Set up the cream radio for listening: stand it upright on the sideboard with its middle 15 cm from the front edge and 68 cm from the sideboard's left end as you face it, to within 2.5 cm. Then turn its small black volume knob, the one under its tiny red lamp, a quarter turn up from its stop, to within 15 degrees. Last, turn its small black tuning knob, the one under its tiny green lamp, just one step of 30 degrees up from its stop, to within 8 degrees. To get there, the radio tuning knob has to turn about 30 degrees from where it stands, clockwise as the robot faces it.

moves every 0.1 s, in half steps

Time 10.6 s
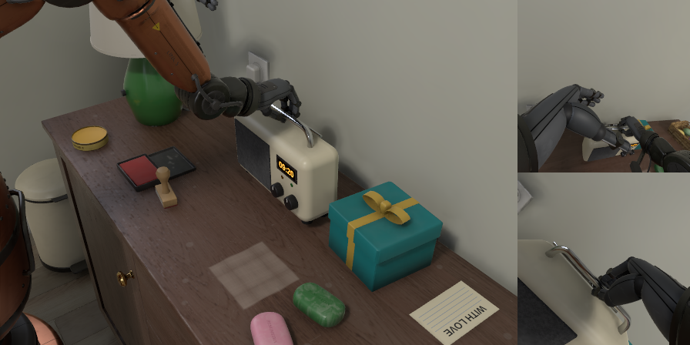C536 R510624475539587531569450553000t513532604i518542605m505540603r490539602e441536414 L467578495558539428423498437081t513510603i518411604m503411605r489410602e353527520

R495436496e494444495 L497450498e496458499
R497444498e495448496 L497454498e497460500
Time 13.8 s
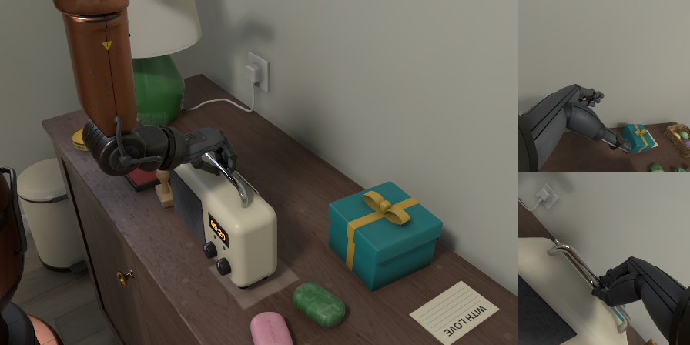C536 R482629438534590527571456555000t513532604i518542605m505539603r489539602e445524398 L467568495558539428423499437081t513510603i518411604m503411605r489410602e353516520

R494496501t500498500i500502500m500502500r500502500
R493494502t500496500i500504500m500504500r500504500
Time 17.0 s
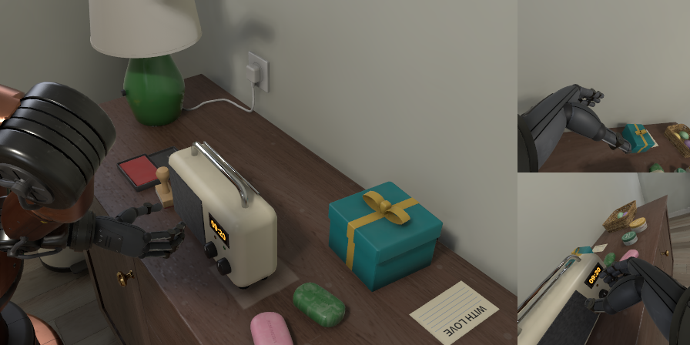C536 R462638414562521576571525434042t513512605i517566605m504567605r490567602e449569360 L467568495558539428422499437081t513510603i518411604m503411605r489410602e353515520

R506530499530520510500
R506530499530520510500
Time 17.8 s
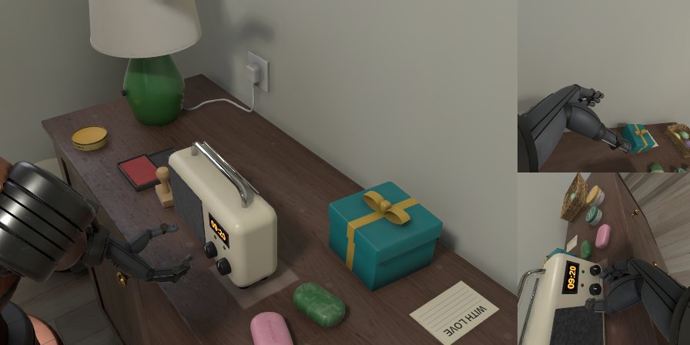C536 R465650413580503559545562436042t513512605i517566605m504567605r490567602e441587353 L467568495558539428423499437081t513510603i518411604m503411605r489410602e353515520

R503520500520514507500
R501514498511508506500
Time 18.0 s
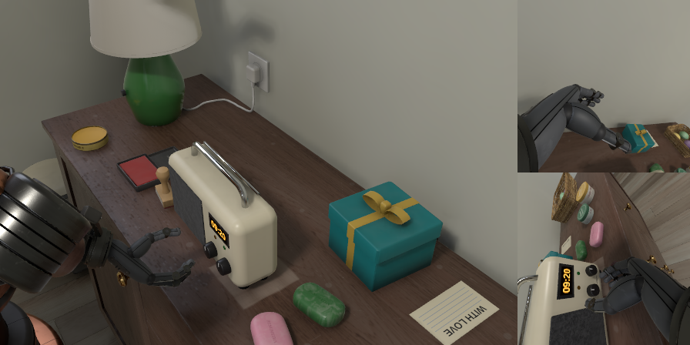C536 R466653413584500554539569439042t513512605i517566605m504567605r490567602e440589352 L467568495558539428423499437081t513510603i518411604m503411605r489410602e353515520

R501506498505504504500
hold
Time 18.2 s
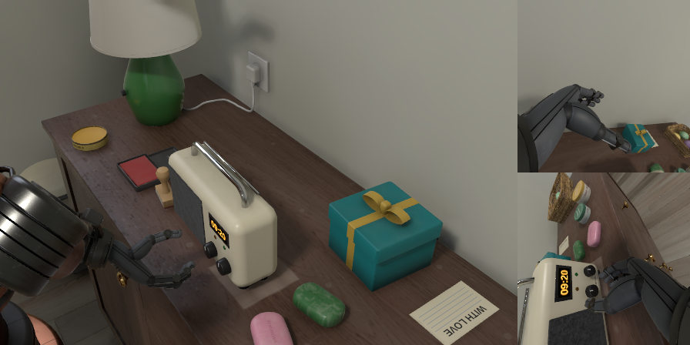C536 R466653412585500553538570440042t513512605i517566605m504567605r490567602e439590352 L467568495558539428423499437081t513510603i518411604m503411605r489410602e353515520

hold
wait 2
R499502502
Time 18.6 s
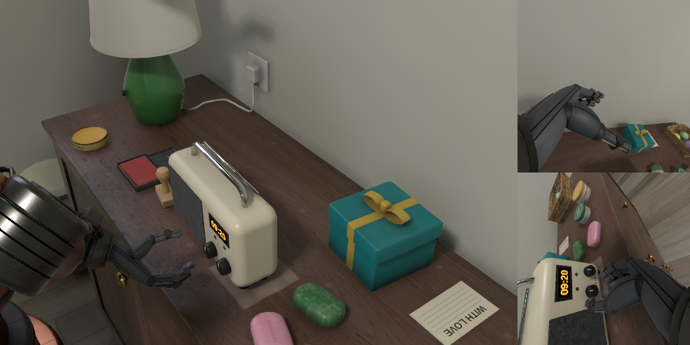C536 R466653412585500553538570440042t513512605i517566605m504567605r490567602e439590352 L467568495558539428423499437081t513510603i518411604m503411605r489410602e353515520

R500504500
R500504500
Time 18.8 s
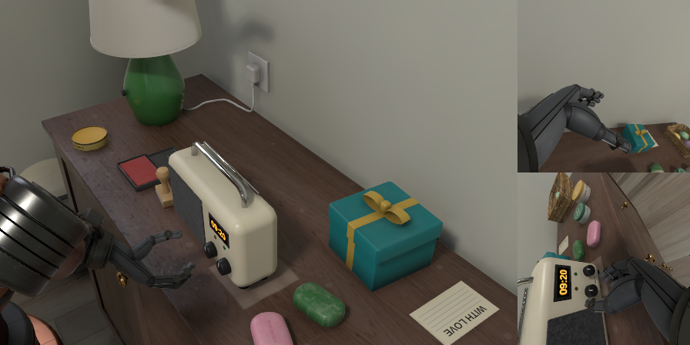C536 R466654413585500553538570440042t513512605i517566605m504567605r490567602e439590352 L467568495558539428423499437081t513510603i518411604m503411605r489410602e353515520

hold
hold
hold
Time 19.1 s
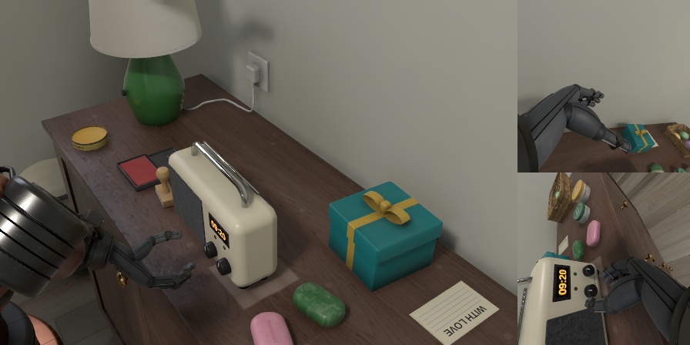C536 R466654413585500553538570440042t513512605i517566605m504567605r490567602e439591352 L467568495558539428423499437081t513510603i518411604m503411605r489410602e353515520

R509508504
R519518512
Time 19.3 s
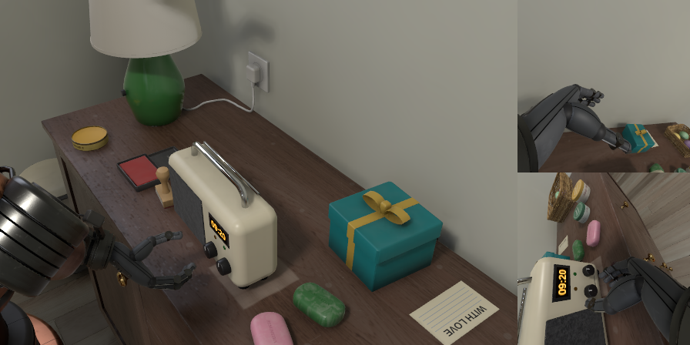C536 R466654413585500553538570440042t513512605i517566605m504567605r490567602e439591353 L467568495558539428423499437081t513510603i518411604m503411605r489410602e353515520

R528524519502502501500
R533522520
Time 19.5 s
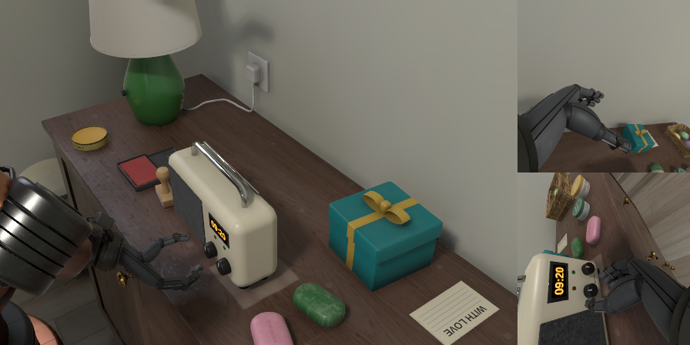C536 R469657414585500553538571440042t513512605i517566605m504567605r490567602e439592355 L467568495558539428423499437081t513510603i518411604m503411605r489410602e353515520

R528514519500500500500
R524506515
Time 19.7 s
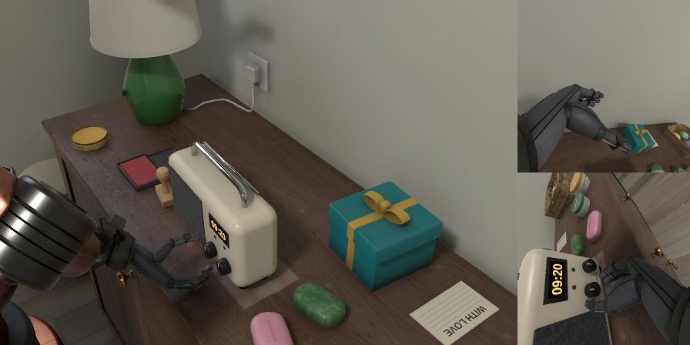C536 R474659417585500553537571440042t513512605i517566605m504567605r490567602e440593357 L467568495558539428423499437081t513510603i518411604m503411605r489410602e353515520

R513502510
R503498502
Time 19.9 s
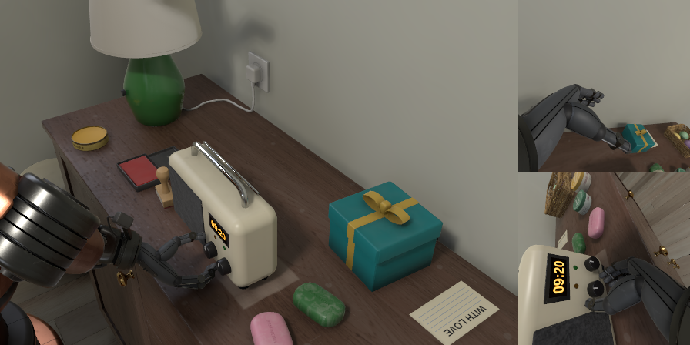C536 R475660418585500553537571440042t513512605i517566605m504567605r490567602e440593358 L467568495558539428423499437081t513510603i518411604m503411605r489410602e353515520

R500498500
hold
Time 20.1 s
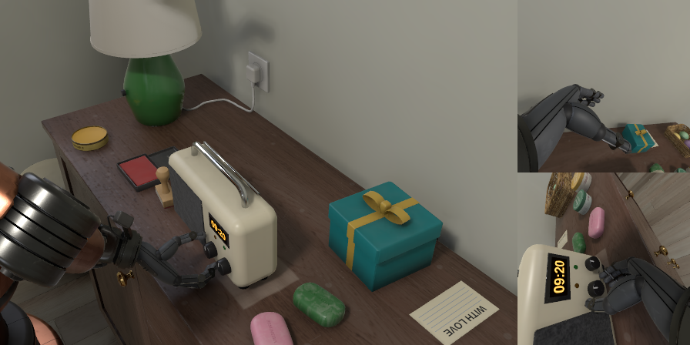C536 R475659418585500553537571440042t513512605i517566605m504567605r490567602e440593358 L467568495558539428423499437081t513510603i518411604m503411605r489410602e353515520

Rt500506500i500495501m500495501r500494500
Rt500512500i500489501m500489501r500488500
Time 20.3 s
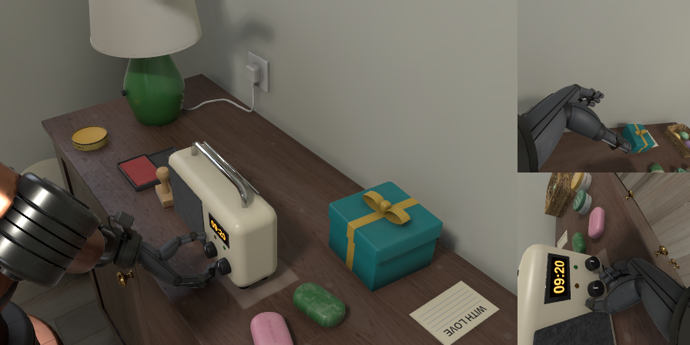C536 R475659418585500553537571440038t513514605i517564605m504565605r490564602e440593358 L467568495558539428423499437081t513510603i518411604m503411605r489410602e353515520

R499500502t500512500i500488500m500488500r500488500
Rt500502499i500498499m500499499r500494500
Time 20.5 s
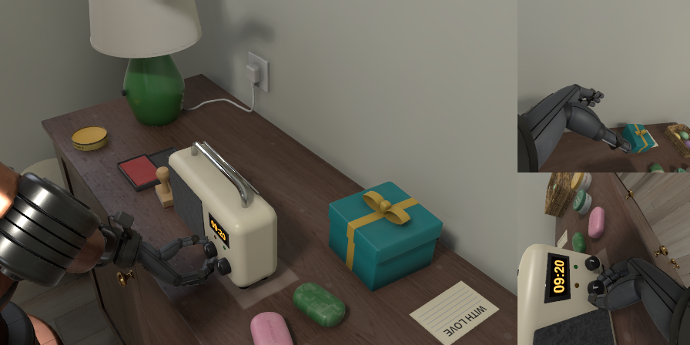C536 R475659418585500553537571440024t513521605i517557606m504557605r490556602e440593358 L467568495558539428423499437081t513510603i518411604m503411605r489410602e353515520

Rt500506499i500497499m500499499r500496500
Rt501510497i500495498m500499499
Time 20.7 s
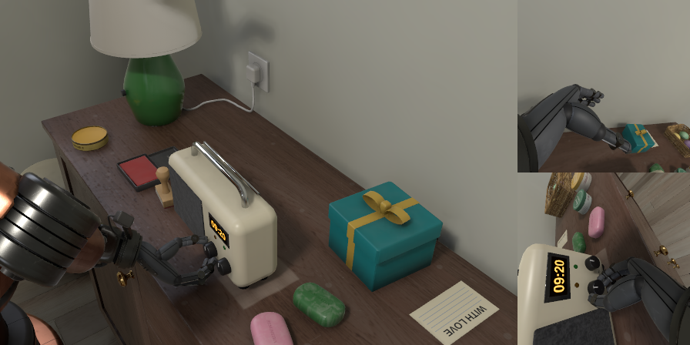C536 R475659418585500553537571440024t513521604i517557605m504559605r490555602e440593358 L467568495558539428423499437081t513510603i518411604m503411605r489410602e353515520

Rt501511498i500494499
Rt501511498i500494499m500497500r500498500
hold
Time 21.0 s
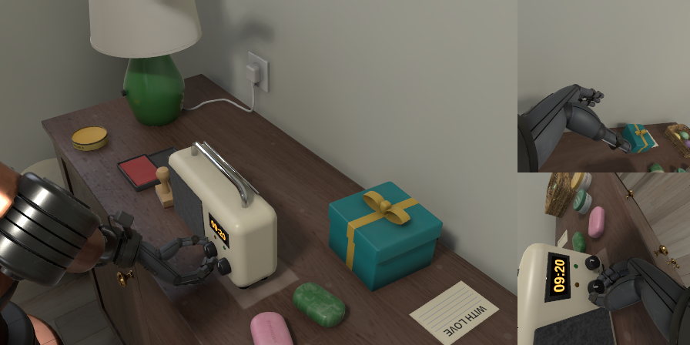C536 R475659418585500553537571440021t513523604i518557605m504556605r490553602e440593358 L467568495558539428423499437081t513510603i518411604m503411605r489410602e353515520

Ri500493499m500498500r500498500
Rt501510497
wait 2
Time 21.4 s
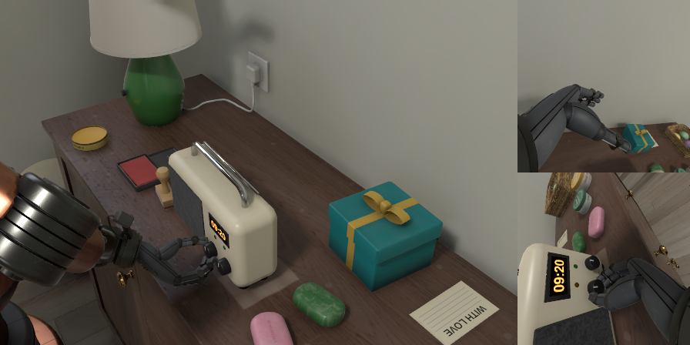C536 R475659418585500553537571440021t513523604i518557605m504555605r490552602e440593358 L467568495558539428423499437081t513510603i518411604m503411605r489410602e353515520

R501498498512500507500
R501498498524500515500
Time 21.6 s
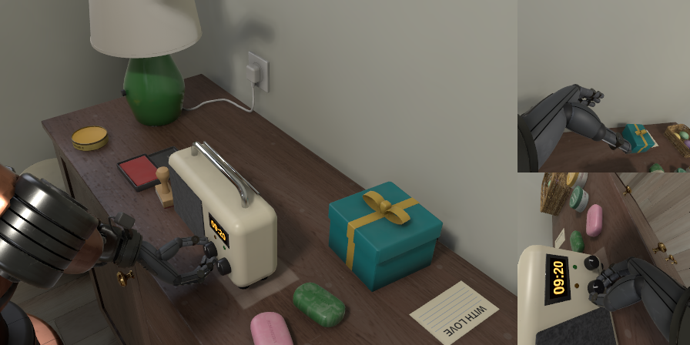C536 R475659418585500553534576445021t512523604i518557605m504555605r490552602e440593357 L467568495558539428422499437081t513510603i518411604m503411605r489410602e353515520

R501500498536502522500
R500500500545502529500
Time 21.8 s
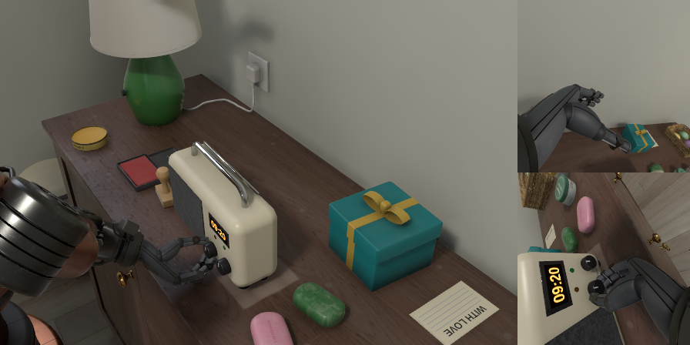C536 R475659418585500552527586457021t512522604i518556605m504555605r490552602e439591353 L467568495558539428422499437081t513510603i518411604m503411605r489410602e353515520

R501500498556500535500
R501500498563500540500
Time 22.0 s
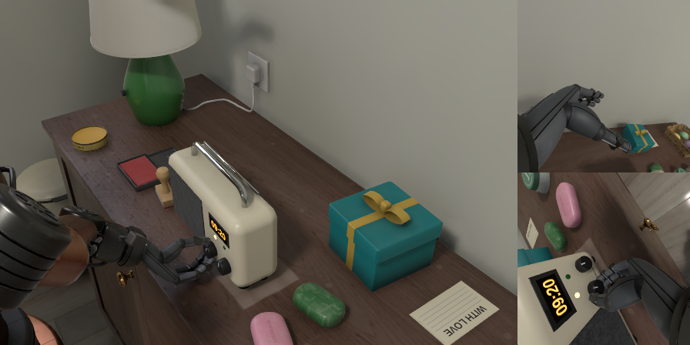C536 R475659418585500552514596477021t512522604i518556605m504555605r490552602e437588346 L467568495558539428422499437081t513510603i518411604m503411605r489410602e353515520

R501500498564500541500
R501500498566500542500
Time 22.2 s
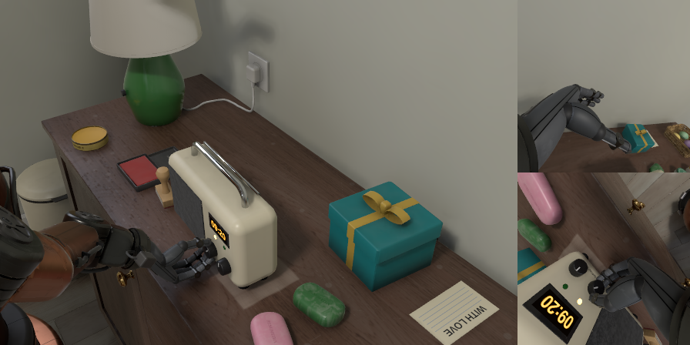C536 R475659418585500552499600502021t512522604i518556605m504555605r490552602e433587339 L467568495558539428422499437081t513510603i518411604m503411605r489410602e353515520

R500500500566500542500
R500500500564498541500t503511497i499494498
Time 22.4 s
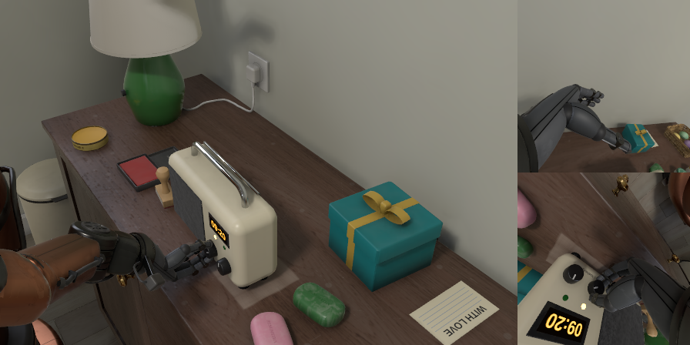C536 R475659418585500552484595526021t512522604i518556605m504555605r490552602e426588333 L467568495558539428422499437081t513510603i518411604m503411605r489410602e353515520

R500500500559498538500
R500500500551500531500
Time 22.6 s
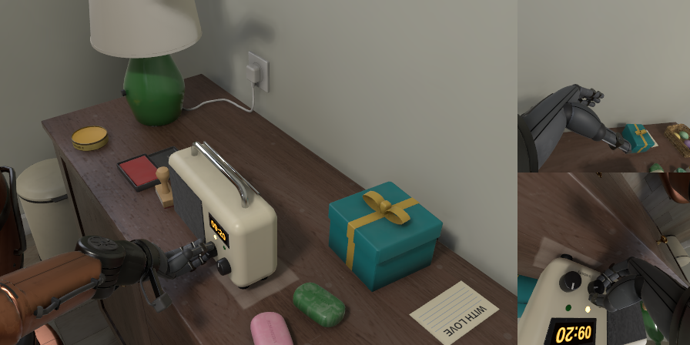C536 R475659418585500553472585545021t512522604i518556605m504555605r490552602e417593328 L467568495558539428422499437081t513510603i518411604m503411605r489410602e353515520

R502500501542500524500
R502500501531500519500
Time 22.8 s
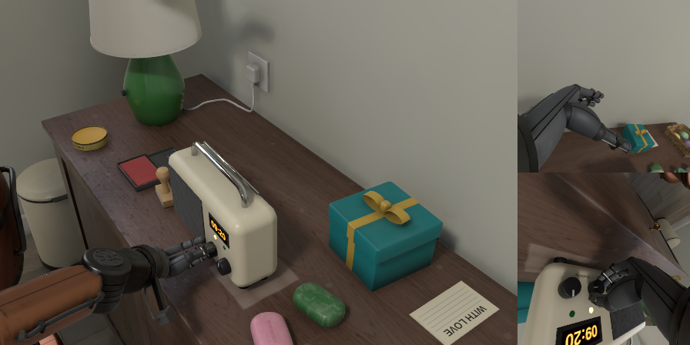C536 R476659418585500552465575557021t513522604i517556605m504555605r490552602e410599326 L467568495558539428422499437081t513510603i518411604m503411605r489410602e353515520

R500500500517500510500
hold
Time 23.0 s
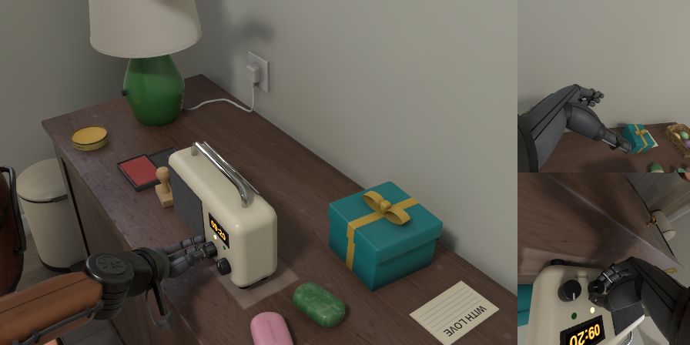C536 R475659418585500552463571560021t513522604i517556605m504555605r490552602e407601326 L467568495558539428422499437081t513510603i518411604m503411605r489410602e353515520

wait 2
Rt501505499i500497499
R499500502t499500500i500499500m500499500
R497500500t500498500i500502500m500502500r500502500
R497500498t500496500i500504500m500505500r500505500
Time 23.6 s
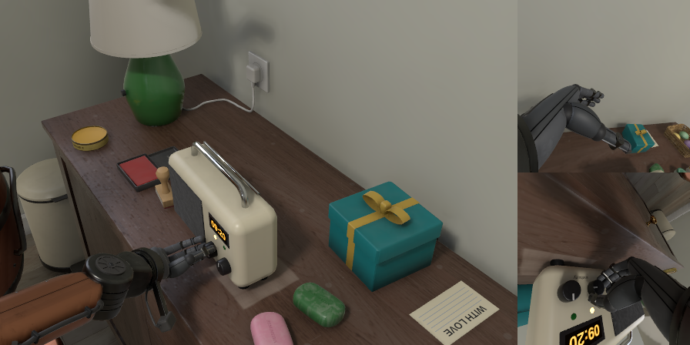C536 R475659418585500552463571560023t512520604i517557605m504555605r490552602e406602326 L467568495558539428423499437081t513510603i518411604m503411605r489410602e353515520

R492498494497500498500t500491500i500510500m500511500r500511500
R484496491490500493500t500491500r500510500
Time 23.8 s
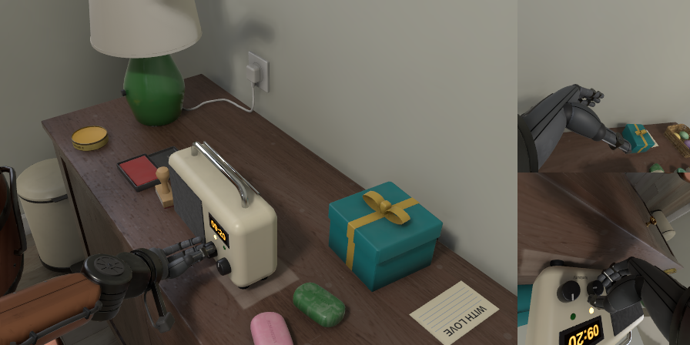C536 R475659417585500552463572560030t512518604i517561605m504560605r490556602e406601326 L467568495558539428423499437081t513510603i518411604m503411605r489410602e353515520

R478494483481500488500t500494500r500510500
R476492479475500486500i500502500r500507500
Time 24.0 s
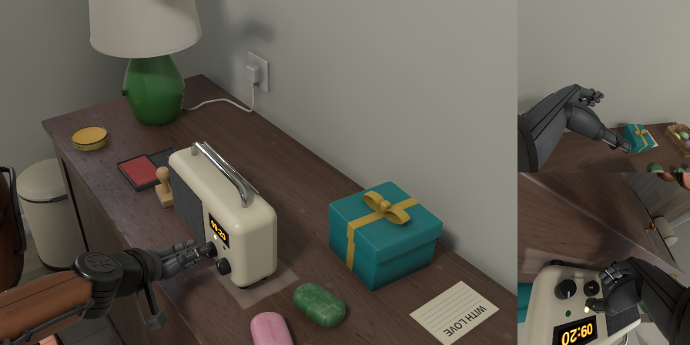C536 R473659416585500552466575556040t512513604i518566605m504565605r490562602e406598324 L467568495558539428423499437081t513510603i518411604m503411605r489410602e353515520

R486496479472500484500m500501500r500504500e531454489
R502498481472500481500e540458500
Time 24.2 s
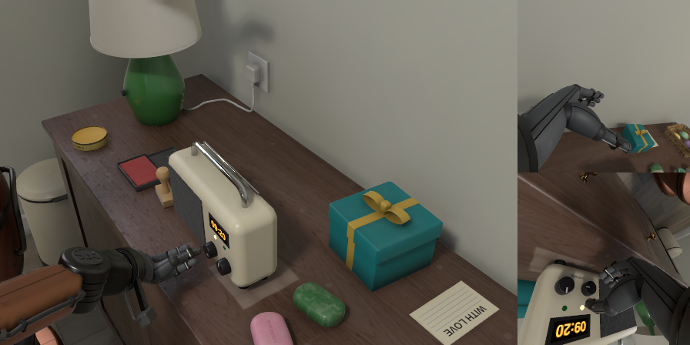C536 R470658414585500552470582548042t512512604i518567605m504566605r490566602e409593323 L467568495558539428422499437081t513510603i518411604m503411605r489410602e353516520

R510498483470500480500
R512498481469500481500
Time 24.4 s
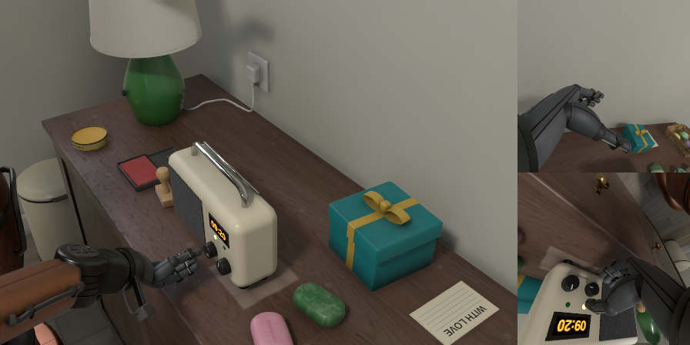C536 R471658412585500552476589539043t512511604i518567605m504566605r490567602e414589323 L467568495558539428423499437081t513510603i518411604m503411605r489410602e353515520

R510500480470500483500
R512498481472500481500
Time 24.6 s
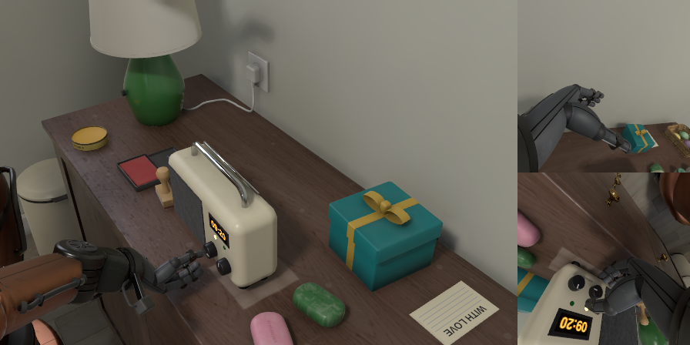C536 R472658410585500553483595528043t512511604i518567605m504566605r490567602e418585325 L467568495558539428423499437081t513510603i518411604m503411605r489410602e353515520

R512498481470500480500
R510498483469500481500
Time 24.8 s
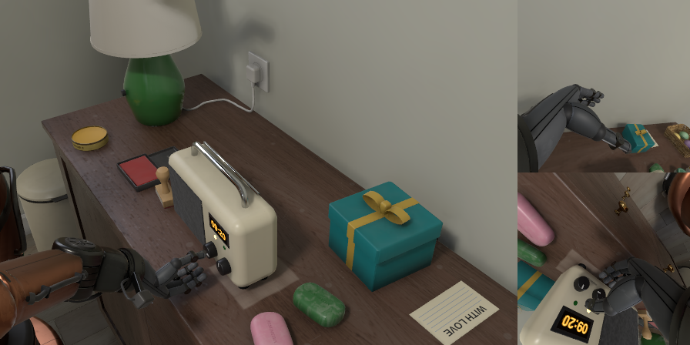C536 R474658407585500553492599514043t512511604i518567605m504566605r490567602e421583326 L467568495558539428423499437081t513510603i518411604m503411605r489410602e353515520

R512500484470500483500
R516500489472500481500
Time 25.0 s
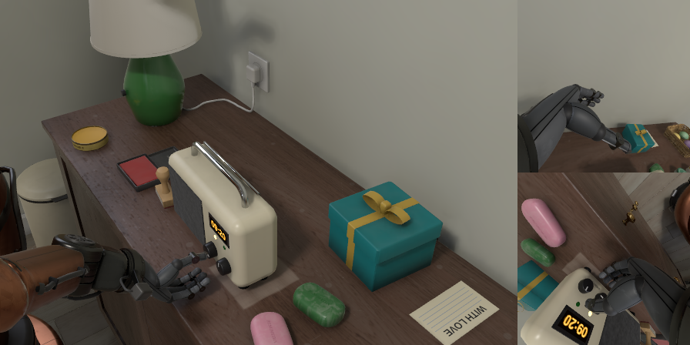C536 R475658406585500553498600503043t512511604i518567605m504566605r490567602e425581328 L467568495558539428423499437081t513510603i518411604m503411605r489410602e353515520

R522502501473500482500
R526504512478500486500
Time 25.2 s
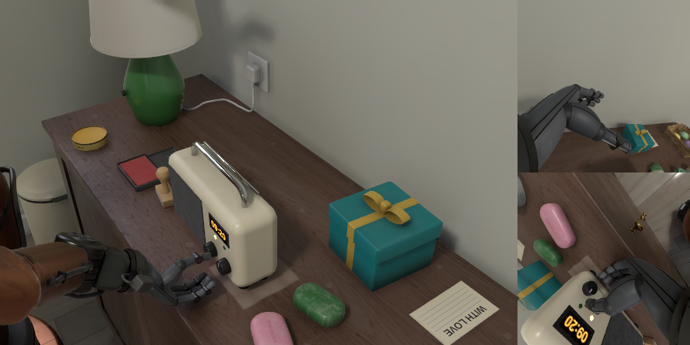C536 R477658405585500553504600494043t512511604i518567605m504566605r490567602e428581331 L467568495558539428423499437081t513510603i518411604m503411605r489410602e353515520

R525504514484500491500
R517504510488500493500
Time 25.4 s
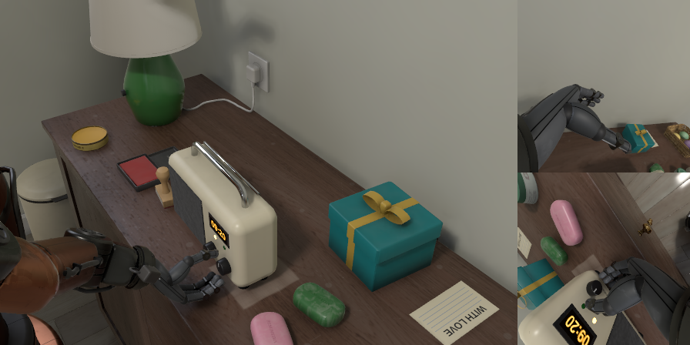C536 R480658407585500553509599486043t512511604i518567605m504566605r490567602e431582335 L467568495558539428423499437081t513510603i518411604m503411605r489410602e353515520

R508502506
hold
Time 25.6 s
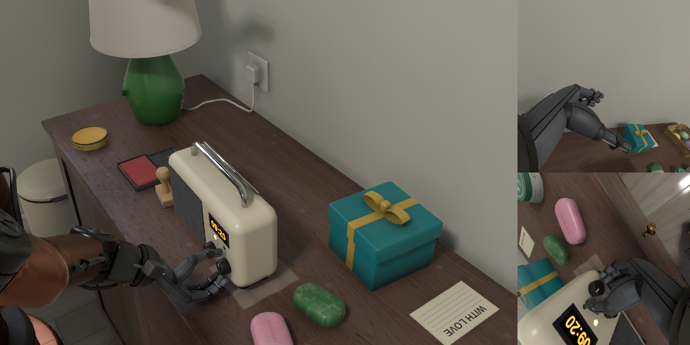C536 R481659408585500553511598483043t512511604i518567605m504566605r490567602e432582336 L467568495558539428423499437081t513510603i518411604m503411605r489410602e353515520

hold
R500502503t500507500i500494500m500495500r500494500
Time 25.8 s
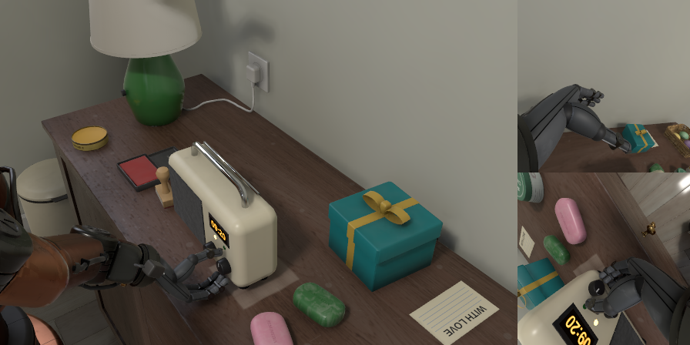C536 R482659408585500553511598483043t512511604i518567605m504566605r490567602e432582336 L467568495558539428423499437081t513510603i518411604m503411605r489410602e353515520

R504504505t500513500i500488500m500489500r500488500
Ri500488500m500489500r500488500
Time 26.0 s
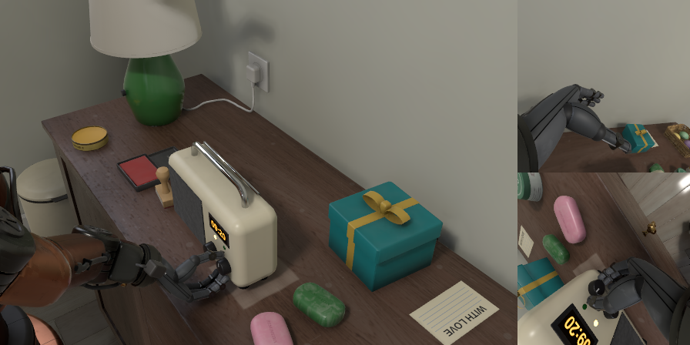C536 R482659409585500553511598483028t512519604i518559605m504559605r490559602e433582337 L467568495558539428423499437081t513510603i518411604m503411605r489410602e353515520

R502500501t500501500i500499500m499500500r500495500
Rt501504499i500498499m500501500r500497500
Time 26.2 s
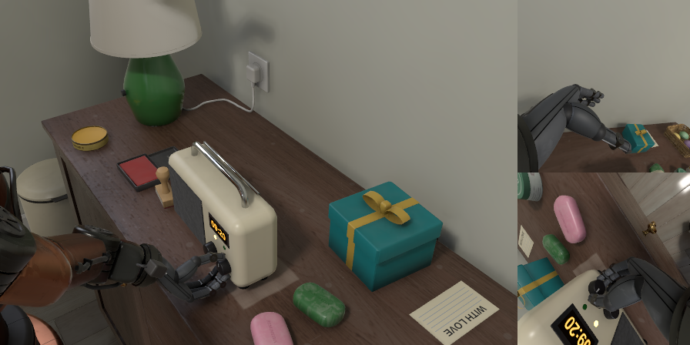C536 R482659409585500553511598483024t512521605i518557606m504557605r490555602e433583337 L467568495558539428423499437081t513510603i518411604m503411605r489410602e353515520

Rt501509498i500496499m500500499
Rt501512497i500493498m500496499r500498500
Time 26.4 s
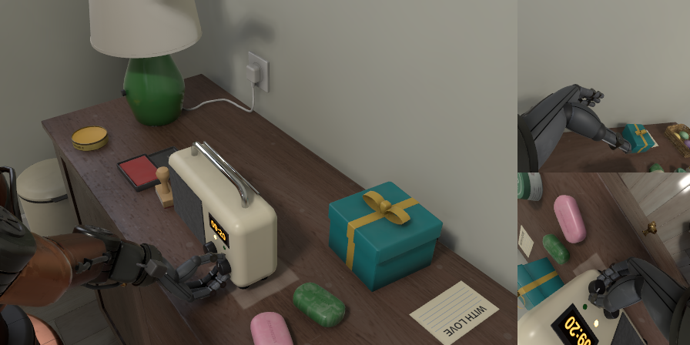C536 R482659409585500553511598483023t513522604i518557605m504558604r490555602e433583337 L467568495558539428423499437081t513510603i518411604m503411605r489410602e353515520

Ri500494499
Rr500498500
hold
Ri499494499
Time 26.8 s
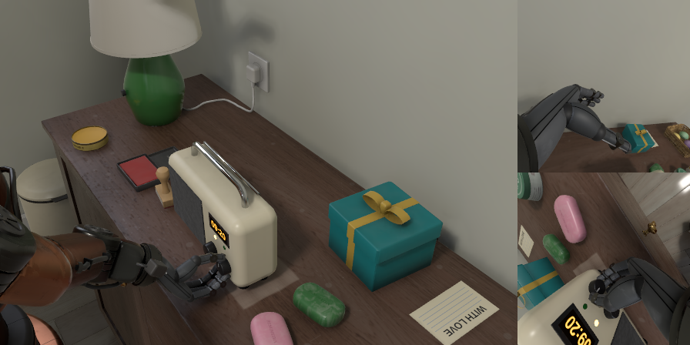C536 R482659409585500553511598483022t513523604i518557605m503556604r490552602e433582337 L467568495558539428422499437081t513510603i518411604m503411605r489410602e353515520

hold
R500500500502500501500
R500500500509500504500
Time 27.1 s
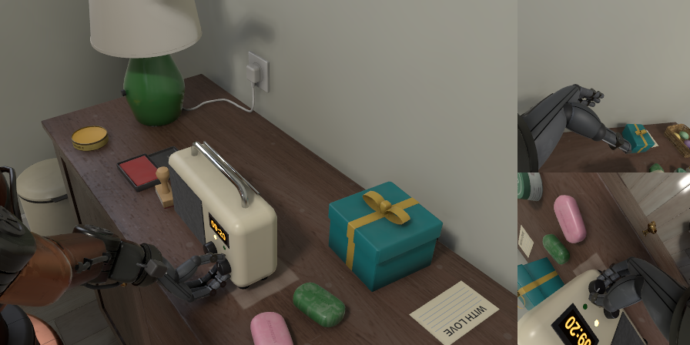C536 R482659409585500553510598483022t513522604i517557605m503556604r490552602e433582337 L467568495558539428422499437081t513510603i518411604m503411605r489410602e353515520

R500500500517500510500
R500500500527502518500
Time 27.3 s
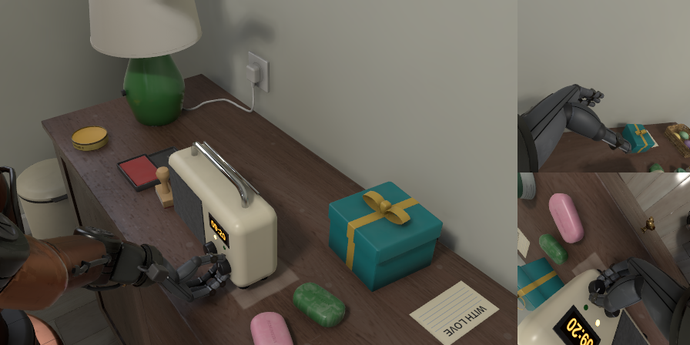C536 R482659409585500553508599487022t512522604i517557605m503556604r490552602e431582335 L467568495558539428422499437081t513510603i518411604m503411605r489410602e353515520

R500500500534500521500
R500500500536500522500
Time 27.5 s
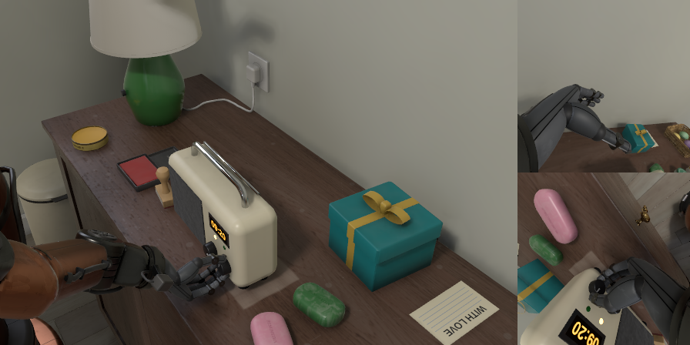C536 R482659409585500553499600502022t512522604i517557605m503556604r490552602e428583332 L467568495558539428422499437081t513510603i518411604m503411605r489410602e353515520

R500500500535500524500
R500500500528500519500
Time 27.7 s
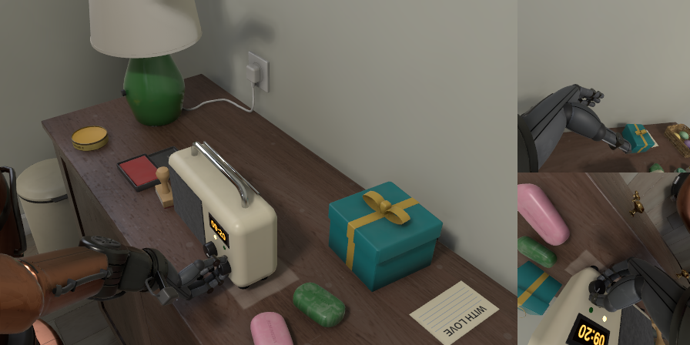C536 R482659408585500552490598516022t512522604i517557605m503556604r490552602e424584329 L467568495558539428422499437081t513510603i518411604m503411605r489410602e353515520

R499500502522500514500
R499500502512500507500e486510492
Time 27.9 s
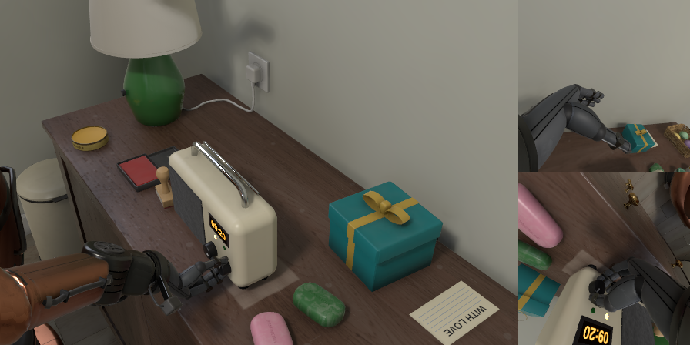C536 R482659408585500552485596524022t512522604i517557605m503556604r490552602e421586327 L467568495558539428422499437081t513510603i518411604m503411605r489410602e353515520

R500500500
hold
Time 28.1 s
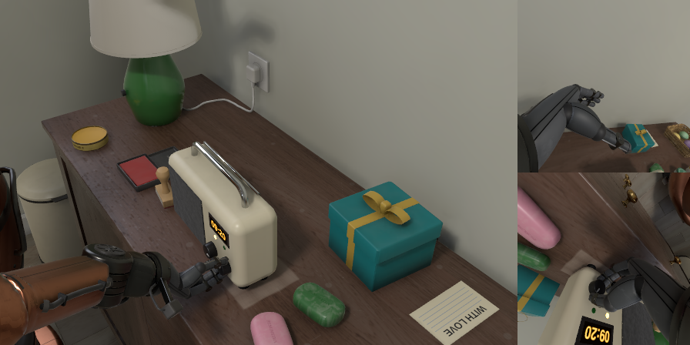C536 R482659408585500552484595526022t512522604i517557605m503556604r490552602e421586327 L467568495558539428422499437081t513510603i518411604m503411605r489410602e353516520

hold
Rt501505499i500497499
R497500500t500499500i500499500
Rt500498500i500502500m500502500r500502500
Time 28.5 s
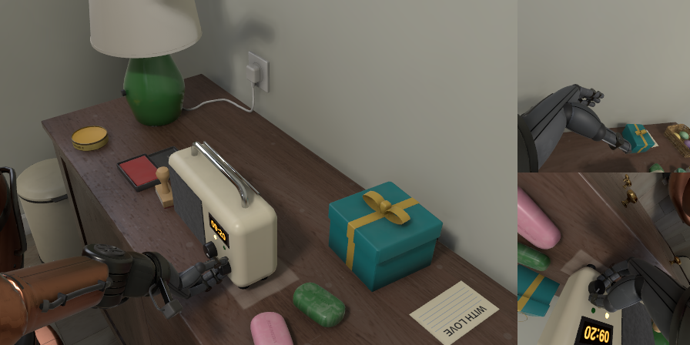C536 R482659408585500552484595526023t512521604i517557605m503556604r490552602e421586327 L467568495558539428423499437081t513510603i518411604m503411605r489410602e353516520

R494500498t500496500i500504500m500505500r500505500
R484496491t500492500i500510500m500509501r500512500
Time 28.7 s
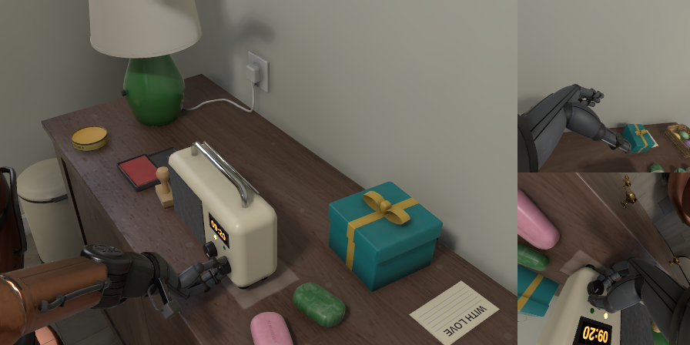C536 R481659408585500553484595526028t512519604i517560605m503559604r490555602e420586327 L467568495558539428423499437081t513510603i518411604m503411605r489410602e353516520

R473492482498500499500t500492500m500508501
R461486478490500493500m500506501r500510500
